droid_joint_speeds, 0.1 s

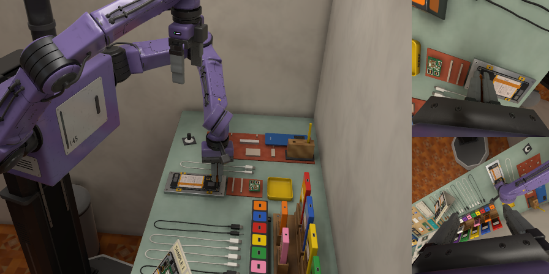R joints 143 -2 76 58 93 134 -169, 419 60 493, 0 0 -100, 0 100 0, 94. L joints 99 51 66 114 -67 -86 -158, 450 187 73, 1 0 -100, -90 -43 -1, 7. Torso joints 748. Base. Camera 837 -819 955, -32 76 -56, 92 39 0

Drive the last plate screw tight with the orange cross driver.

[0.00, 0.00, 0.00, 0.00, 0.00, 0.00, 0.01, 0.00, 0.03, 0.01, 0.00, 0.01, 0.03, -0.02, 0.00, 1.00, 0.001, 0.000, 0.000, 0.00]
